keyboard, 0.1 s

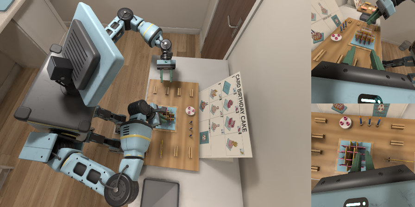R 25 770 252, 56 83 2, 18 -9 -98, 13. L 44 758 496, -1 38 -93, -100 1 1, 44. Base. Camera 898, -2 91 41, 100 3 0

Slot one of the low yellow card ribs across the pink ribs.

R> f2 s7 k1 q3 j1 z3
